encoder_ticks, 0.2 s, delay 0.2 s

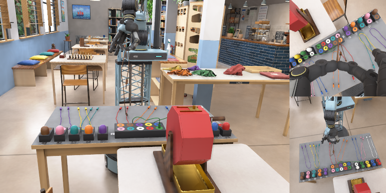R joints 8 13 -16 117 11 28 101, 660 -239 463, 37 -13 -92, -64 -75 -15, 0, tips 0 -12 158, 30 94 177, 0 7 161, -30 95 176. Torso joints 641. Base. Camera 1984 -549 614, -91 29 -31, 30 95 4
2139,2201,1865,3376,2170,2362,3193,0,0,-12,158,30,94,177,0,7,161,-30,95,176,641,0,0,2048

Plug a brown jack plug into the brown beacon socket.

2114,2111,1845,3357,2132,2383,3226,0,0,-5,154,30,94,177,0,-4,154,-30,95,176,641,0,0,2048
